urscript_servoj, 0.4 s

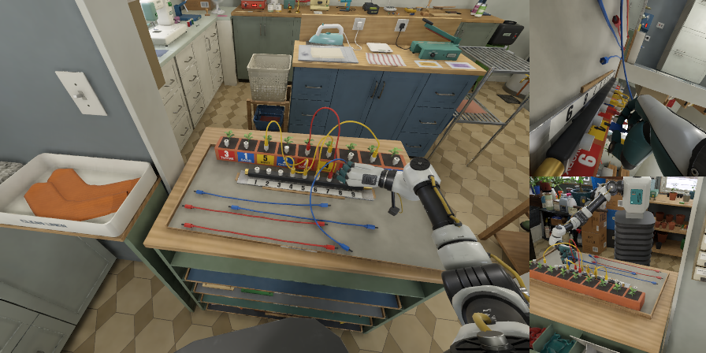R joints 19 45 71 113 -59 -149, 578 -410 89, 93 8 -36, -6 100 8, 1, tips 18 34 106, 19 57 107, 6 45 62, -10 44 55, -22 42 51. Torso joints 381. Base. Head -12 45. Camera 80 -22 644, 68 -14 -72, -21 -98 0
servoj([0.3396, 0.7917, 1.2448, 1.9771, -1.0308, -2.6007])
rq_move(251)
set_thumb([0.018, 0.034, 0.106])
set_index([0.019, 0.057, 0.107])
set_middle([0.006, 0.045, 0.062])
set_ring([-0.010, 0.044, 0.055])
set_little([-0.022, 0.042, 0.051])
set_torso([0.381])
set_base([0.000, 0.000, 0.0000])
set_head([-0.2072, 0.7852])

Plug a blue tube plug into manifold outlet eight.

servoj([0.3376, 0.7921, 1.2479, 1.9756, -1.0274, -2.5980])
rq_move(255)
set_thumb([0.019, 0.044, 0.101])
set_index([0.020, 0.048, 0.101])
set_middle([0.006, 0.044, 0.063])
set_little([-0.021, 0.041, 0.051])
